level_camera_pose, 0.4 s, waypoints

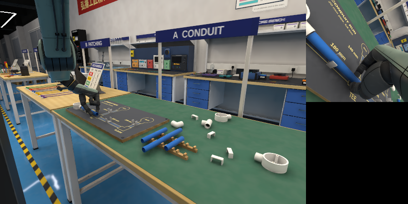R -332 301 891, 27 94 -23, 72 -4 70, 4, tips 21 40 148, 22 73 149, 8 54 76, -14 51 68. Camera 337, 0 27 96, 100 1 0
R417575473527594477572496570004t500500500i500500500m500500500r500500500

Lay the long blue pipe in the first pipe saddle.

R413576476527594478572496570000t503517495i502484494m500499501
